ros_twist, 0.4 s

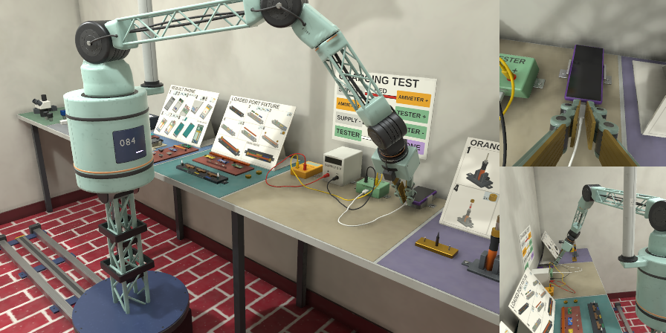R 896 605 52, 0 57 -82, 100 0 0, 11. Base. Camera 1480 -755 670, -66 67 -34, 71 70 -1

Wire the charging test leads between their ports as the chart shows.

twist: {linear: {x: 0.000, y: 0.016, z: 0.000}, angular: {x: 0.00, y: 0.00, z: 0.00}}
gripper: {position: 0.000}
cmd_vel: {linear: {x: 0.000, y: 0.000}, angular: {z: 0.000}}
